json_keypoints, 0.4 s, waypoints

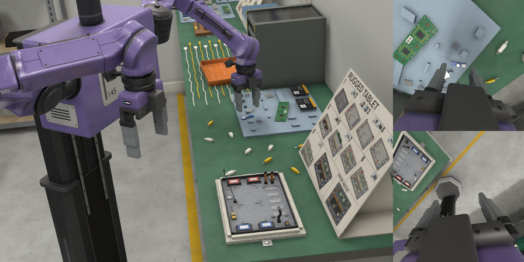R 370 -248 333, 0 0 -100, 0 -100 0, 94. L 241 496 59, 0 0 -100, -56 -83 0, 56. Base. Camera 1003 -1065 882, -47 75 -46, 87 49 -8
{"right": {"points": [369.5, -248.3, 453.1, 369.5, -191.1, 333.2, 369.7, -305.1, 333.0]}, "left": {"points": [241.4, 495.9, 178.6, 220.0, 464.2, 58.6, 262.7, 527.5, 58.6]}, "base": [0.0, 0.0, 0.000]}

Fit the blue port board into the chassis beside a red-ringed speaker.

{"right": {"points": [369.5, -248.7, 453.0, 369.6, -191.5, 333.1, 369.7, -305.5, 332.9]}, "left": {"points": [241.8, 495.6, 142.4, 221.2, 465.4, 22.4, 262.3, 526.0, 22.4]}, "base": [0.0, 0.1, 0.000]}
